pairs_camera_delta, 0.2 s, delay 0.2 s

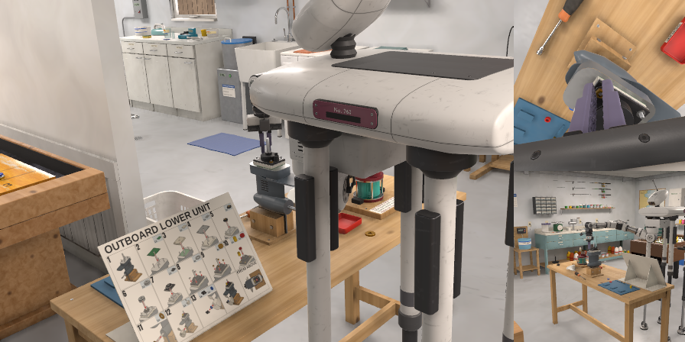R 31 -70 1932, 7 94 33, 100 -8 0, 9. Base. Camera 858, -7 -94 -33

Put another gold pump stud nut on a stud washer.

position x=+0 y=-2 z=-2 rotation rx=-0.5 ry=+0.1 rz=-0.1 grip=+13 | base forward=+0 left=+0 turn_left=+0.0
